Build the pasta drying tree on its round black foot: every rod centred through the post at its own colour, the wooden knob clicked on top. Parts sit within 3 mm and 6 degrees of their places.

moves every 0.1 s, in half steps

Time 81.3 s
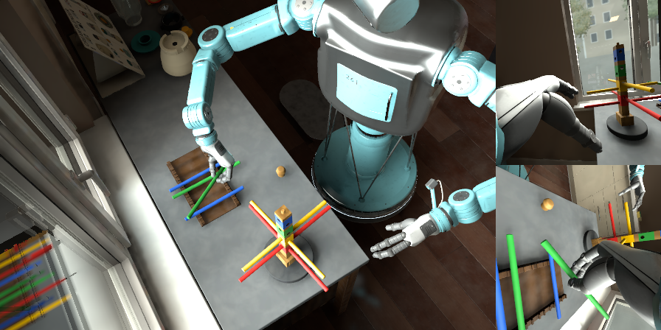C560 R441813423464589473587521455007t515535624i525556625m506557625e444765514 L556800362424565506548549572096t515512623i521394624m504394625e668760401

R521448470503440527500e500470451
R521450470503442527500e502466449
R521448470503442527500
R521448470503440527500
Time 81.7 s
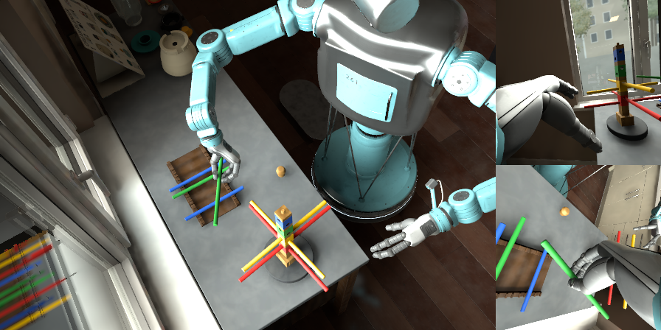C560 R445802416462582458592540495007t515535624i525556625m506557625e445759504 L556800362424565506548549572096t515512623i521394624m504394625e668760401

R521450470503440527500
R521450470502442529500
R524450472502442529500
R532452474503442527500
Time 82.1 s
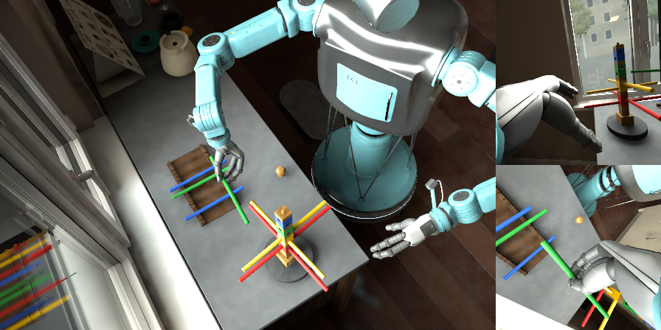C560 R450790409468576443574558534007t515535624i525556625m506557625e448752494 L556800362424565506548549572096t515512623i521394624m504394625e668760401

R542468482502454521500
R553492493500476512500
R548504496499492504500
R533504488e507496485
